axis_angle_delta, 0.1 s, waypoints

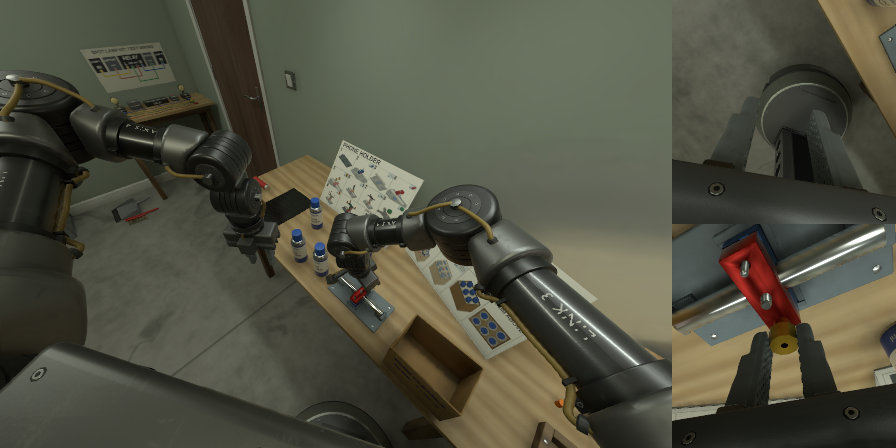R 517 15 75, 23 -22 -95, 70 72 0, 21. L 419 289 242, 0 -1 -100, 14 -99 1, 39. Base. Camera 128 20 727, 68 17 -71, 24 -97 0

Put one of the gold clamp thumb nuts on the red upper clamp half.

right position: 0.0 0.0 0.0; rotation: 0.02 0.01 -1.00 23.5; gripper: 0.0
left position: 0.1 0.0 0.0; rotation: 0.18 0.08 0.98 0.5
